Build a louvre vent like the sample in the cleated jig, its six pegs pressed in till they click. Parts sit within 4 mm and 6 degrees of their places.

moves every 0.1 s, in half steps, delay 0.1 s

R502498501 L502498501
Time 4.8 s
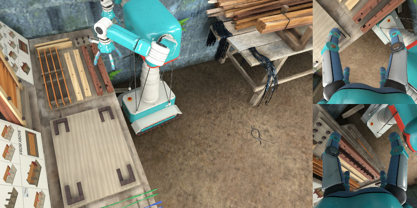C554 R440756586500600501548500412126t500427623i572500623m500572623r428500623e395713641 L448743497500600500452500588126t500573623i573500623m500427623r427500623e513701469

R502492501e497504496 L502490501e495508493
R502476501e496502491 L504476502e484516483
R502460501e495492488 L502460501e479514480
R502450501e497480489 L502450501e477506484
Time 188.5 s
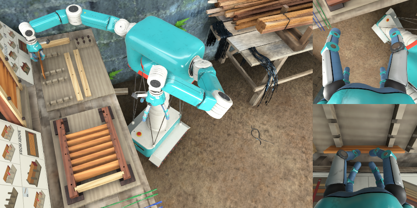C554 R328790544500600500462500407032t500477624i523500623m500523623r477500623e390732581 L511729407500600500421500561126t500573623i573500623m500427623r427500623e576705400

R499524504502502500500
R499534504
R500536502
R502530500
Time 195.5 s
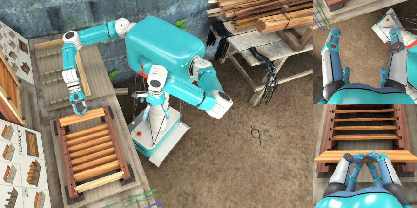C554 R415789437526572436417551523008t500490623i511500622m500511623r489500624e390752543 L511729407500600500421500561126t500573623i573500623m500427623r427500623e576705400

R505506495i489499494m498487493r514499493
R503506494i489499494m498487493r514499492
R502506496i489499494m498487493r514499492
R502504498i489499494m498487493r514499492
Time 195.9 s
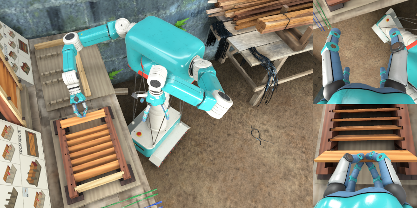C554 R416790436527573437417551523008t500490623i511500622m500511623r489500624e391753541 L511729407500600500421500561126t500573623i573500623m500427623r427500623e576705400

R502504500i489499494m498487493r514499492
R502504498i489499494m498487493r514499492
R502504496i489499494m498487493r514499492
R502504496i489499494m498487493r514499492
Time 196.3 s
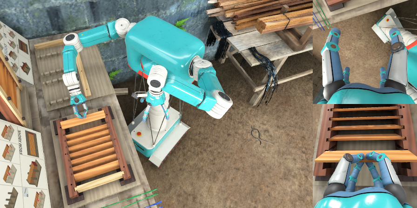C554 R416792435527573437417551523008t500490623i511500622m500511623r489500624e391754540 L511729407500600500421500561126t500573623i573500623m500427623r427500623e576705400

R503504494i489499494m498487493r514499492
R505504495i489499494m498487493r514499492
R505504495i489499494m498487493r514499492
R505506493i489499494m498487493r514499492
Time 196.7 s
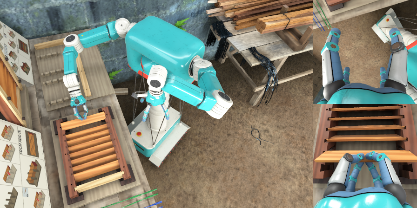C554 R417794434527573437417551523008t500490623i511500622m500511623r489500624e392755539 L511729407500600500421500561126t500573623i573500623m500427623r427500623e576705400

R505506493i489499494m498487493r514499492
R503504494i489499494m498487493r514499492
R503504494i489499494m498487493r514498492
R505504493i489498494m498487493r514498492
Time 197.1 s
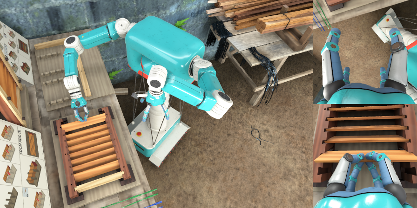C554 R417795432527573437417551523008t500490623i511500622m500511623r489500624e392756537 L511729407500600500421500561126t500573623i573500623m500427623r427500623e576705400

R505506493i489498494m498487493r514498492
R503504494i490498494m498487493r514498492
R503504494i490498494m498487493r514498492
R505506495i490498494m498487493r514498492
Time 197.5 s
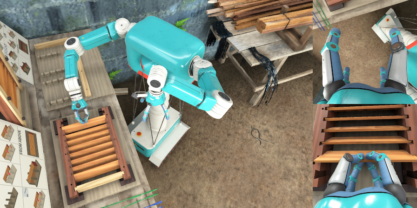C554 R418797430527573437417551523008t500490623i511500622m500511623r489500624e393757536 L511729407500600500421500561126t500573623i573500623m500427623r427500623e576705400

R505506493i490498495m498487493r514498493e503500492
R505506495i490498495m498487493r514498493e501496492
R503504494i489498495m498487493r514498493e503500492
R503504494i489498494m498487493r514498492
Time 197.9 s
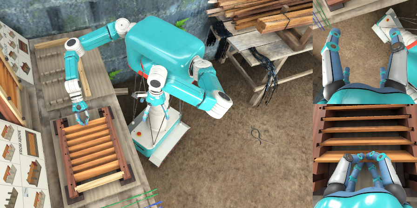C554 R419799429527573437417551523008t500490623i511500622m500511623r489500624e394757534 L511729407500600500421500561126t500573623i573500623m500427623r427500623e576705400

R502502496i489498494m498487493r514498492
R502502496i490498494m498487493r514498492
Ri490498494m498488493r514498492
Ri490498494m498488493r514498492
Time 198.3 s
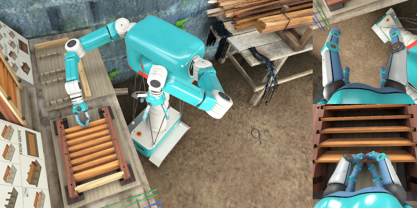C554 R419800427527573437417551523008t500490623i511500622m500511623r489500624e395757533 L511729407500600500421500561126t500573623i573500623m500427623r427500623e576705400

Ri490498494m498488493r514498492
Ri490498495m498488494r514498493
Rt500508496i492499496m498491495r511499494
Rt500503499i497500499m499497499r504500499
Rt500499500i501500500m500501500r499500500
Rt500498500i502500500m500502500r498500500
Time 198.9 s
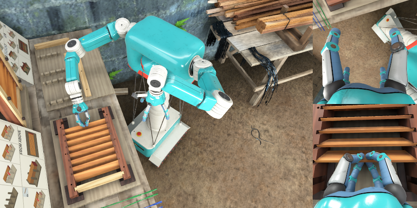C554 R419800427527573437417551523009t500489624i512500622m500511623r488500624e395758533 L511729407500600500421500561126t500573623i573500623m500427623r427500623e576705400

R502498500t500497499i503500499m500503499r497500499
Rt500496500i504500500m500504500r496500500
Rt500489500i512500501m500511500r489500499
Ri512500501m500509500
Rt500494500i506500501r494500500
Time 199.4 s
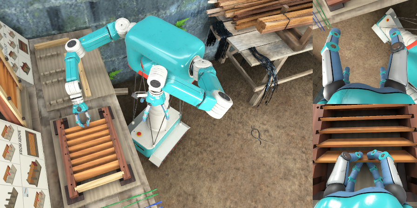C554 R419800427527573437417551523020t500483623i517500622m500517623r483500624e395758533 L511729407500600500421500561126t500573623i573500623m500427623r427500623e576705400

Ri501500500r498500500
R499494504m500501500
R496484512
R493470523i499500500
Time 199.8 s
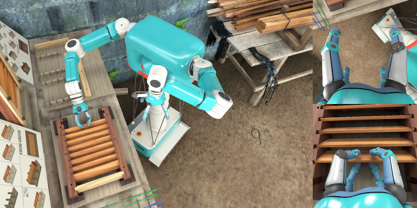C554 R419800427527573437417551523033t500477623i524500623m500523623r477500623e395757533 L511729407500600500421500561126t500573623i573500623m500427623r427500623e576705400

R487454537
R482440546
R482438544
R487444537
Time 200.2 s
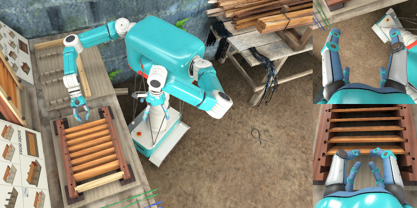C554 R416792434527573437417551523033t500477623i523500623m500523623r477500623e391753540 L511729407500600500421500561126t500573623i573500623m500427623r427500623e576705400

R493466521
hold
hold
hold
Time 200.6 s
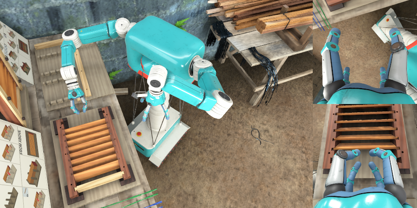C554 R414784439527573437417551523033t500477623i523500623m500523623r477500623e389749544 L511729407500600500421500561126t500573623i573500623m500427623r427500623e576705400

hold
R491496521502500502500t500496500i504500500m500504500r496500500
R480498544506500503500t500492500i509500500m500509500r491500500
R465498572508500503500t500492500
R454498589509498505500e490470577
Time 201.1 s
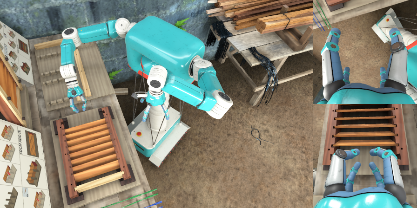C554 R412784443526574438417550524039t500473623i526500623m500526623r474500623e389748548 L511729407500600500421500561126t500573623i573500623m500427623r427500623e576705400

R449498600513498506500
R448500604513500506500
R448500604513500506500
R448500604513498506500
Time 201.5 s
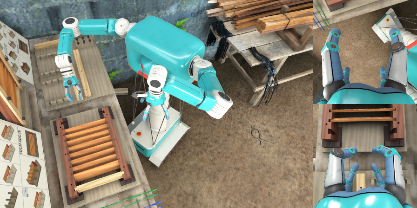C554 R401785464523580445415544528050t500468623i531500623m500532623r469500623e387741566 L511729407500600500421500561126t500573623i573500623m500427623r427500623e576705400

R448498604513498506500
R446498604513498506500
R446498604513500506500
R446500606513500506500
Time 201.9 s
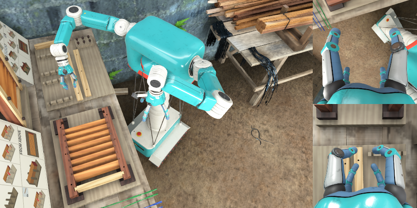C554 R390785486520586453413538531050t500468623i532500623m500532623r468500623e391733583 L511729407500600500421500561126t500573623i573500623m500427623r427500623e576705400

R448500604513498506500
R448500604515498506500
R447500602515500506500
R447500602513500506500
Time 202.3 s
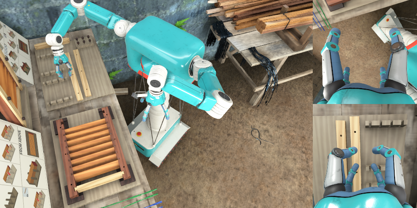C554 R378786509517591462411531534050t500468623i532500623m500532623r468500623e397723595 L511729407500600500421500561126t500573623i573500623m500427623r427500623e576705400

R448500604513498506500
R448500604513498506500
R446498604513500506500
R446500604513500506500
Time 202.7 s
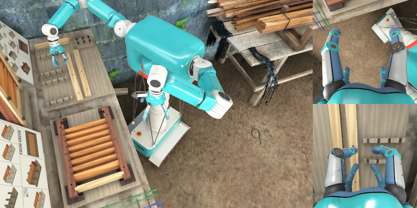C554 R367786531513595471410523536050t500468623i532500623m500532623r468500623e403714601 L511729407500600500421500561126t500573623i573500623m500427623r427500623e576705400

R446500604513500506500
R448500604513500506500
R448500604513498508500
R448500604515498508500
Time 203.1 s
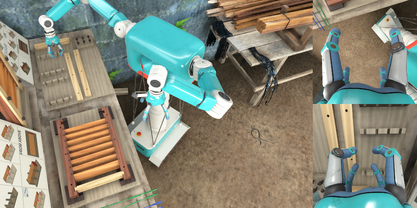C554 R355787554509598480409516538050t500468623i532500623m500532623r468500623e406709602 L511729407500600500421500561126t500573623i573500623m500427623r427500623e576705400

R446500604515500506500
R446502604513500506500
R446502604513500506500
R451502601513500506500
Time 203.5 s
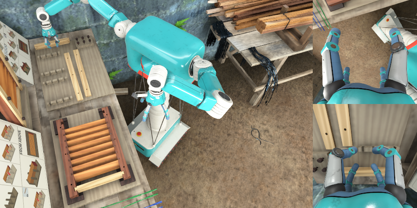C554 R343787577505599490408508538050t500468623i532500623m500532623r468500623e406710603 L511729407500600500421500561126t500573623i573500623m500427623r427500623e576705400

R459510585511498505500
R467516566509498505500
R481522538
R492524513
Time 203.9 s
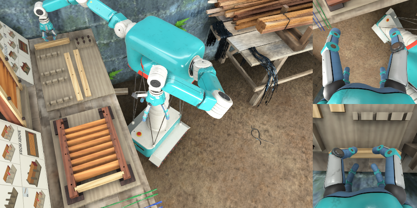C554 R334790595502600498407502538050t500468623i532500623m500532623r468500623e403717602 L511729407500600500421500561126t500573623i573500623m500427623r427500623e576705400

R500514502
hold
hold
hold
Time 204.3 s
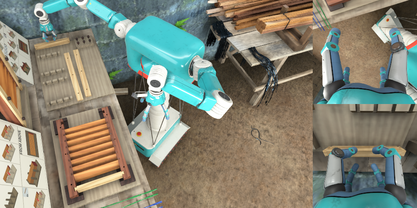C554 R333793597501600499407501538050t500468623i532500623m500532623r468500623e402719602 L511729407500600500421500561126t500573623i573500623m500427623r427500623e576705400

hold
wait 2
R499500506502500500500
R499502510
R499500508
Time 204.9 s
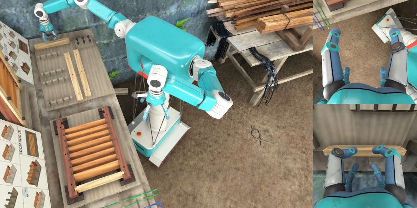C554 R333793597501600500407501538050t500468623i532500623m500532623r468500623e402719602 L511729407500600500421500561126t500573623i573500623m500427623r427500623e576705400

R499498504
hold
hold
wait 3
R502512500
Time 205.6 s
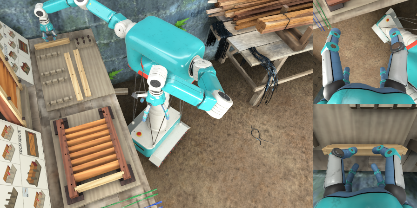C554 R332793598501600500407501538050t500468623i532500623m500532623r468500623e402720601 L511729407500600500421500561126t500573623i573500623m500427623r427500623e576705400

R502526500500502500500
R500536500
R500536500
R500532500
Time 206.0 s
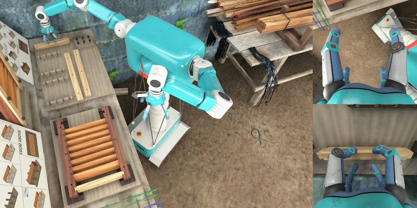C554 R333800598501600500408501538050t500468623i532500623m500532623r468500623e401722601 L511729407500600500421500561126t500573623i573500623m500427623r427500623e576705400

R500522502
R502510502
R502502500
hold
